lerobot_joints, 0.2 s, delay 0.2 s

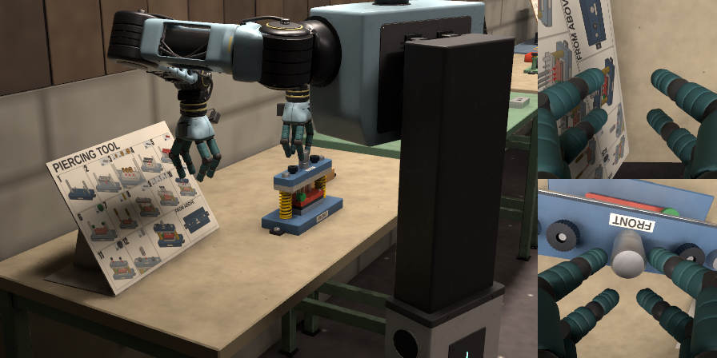R joints 74 38 -86 90 -103 84 111, 505 -165 177, 0 0 -100, -51 86 0, 29, tips 18 -22 131, 19 23 132, -19 15 129, -19 -15 129. L joints 97 36 -115 95 -86 69 -103, 487 153 189, 0 0 -100, -94 -34 0, 34, tips 18 25 131, 19 -25 131, -19 -25 131, -19 25 131. Torso joints 853. Base. Camera -849 992 665, 75 -59 -30, -62 -78 -1
{"right_j1.pos": 73.6, "right_j2.pos": 38.4, "right_j3.pos": -86.0, "right_j4.pos": 89.9, "right_j5.pos": -102.9, "right_j6.pos": 83.9, "right_j7.pos": 111.3, "right_grip.pos": 26, "right_thumb_x.pos": 18.3, "right_thumb_y.pos": -22.4, "right_thumb_z.pos": 131.0, "right_index_x.pos": 18.6, "right_index_y.pos": 23.1, "right_index_z.pos": 131.5, "right_middle_x.pos": -18.6, "right_middle_y.pos": 15.3, "right_middle_z.pos": 129.0, "right_ring_x.pos": -18.6, "right_ring_y.pos": -14.8, "right_ring_z.pos": 129.0, "left_j1.pos": 96.8, "left_j2.pos": 36.2, "left_j3.pos": -114.6, "left_j4.pos": 95.4, "left_j5.pos": -86.2, "left_j6.pos": 69.2, "left_j7.pos": -103.0, "left_grip.pos": 31, "left_thumb_x.pos": 18.4, "left_thumb_y.pos": 25.4, "left_thumb_z.pos": 131.3, "left_index_x.pos": 18.6, "left_index_y.pos": -25.1, "left_index_z.pos": 131.5, "left_middle_x.pos": -18.6, "left_middle_y.pos": -24.7, "left_middle_z.pos": 131.3, "left_ring_x.pos": -18.6, "left_ring_y.pos": 24.8, "left_ring_z.pos": 130.8, "t1.pos": 853.4, "forward.pos": 0.0, "left.pos": 0.0, "turn_left.pos": 0.0}

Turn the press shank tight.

{"right_j1.pos": 75.2, "right_j2.pos": 39.0, "right_j3.pos": -88.8, "right_j4.pos": 93.8, "right_j5.pos": -102.2, "right_j6.pos": 82.8, "right_j7.pos": 58.7, "right_grip.pos": 27, "right_thumb_x.pos": 18.3, "right_thumb_y.pos": -23.4, "right_thumb_z.pos": 131.1, "right_index_x.pos": 18.6, "right_index_y.pos": 23.7, "right_index_z.pos": 131.5, "right_middle_x.pos": -18.6, "right_middle_y.pos": 22.8, "right_middle_z.pos": 130.9, "right_ring_x.pos": -18.6, "right_ring_y.pos": -22.5, "right_ring_z.pos": 131.1, "left_j1.pos": 96.9, "left_j2.pos": 36.2, "left_j3.pos": -114.6, "left_j4.pos": 95.4, "left_j5.pos": -86.2, "left_j6.pos": 69.2, "left_j7.pos": -102.9, "left_grip.pos": 31, "left_thumb_x.pos": 18.4, "left_thumb_y.pos": 25.5, "left_thumb_z.pos": 131.3, "left_index_x.pos": 18.6, "left_index_y.pos": -24.5, "left_index_z.pos": 131.0, "left_middle_x.pos": -18.6, "left_middle_y.pos": -24.1, "left_middle_z.pos": 130.7, "left_ring_x.pos": -18.6, "left_ring_y.pos": 24.2, "left_ring_z.pos": 131.0, "t1.pos": 853.4, "forward.pos": 0.1, "left.pos": -0.1, "turn_left.pos": 0.0}
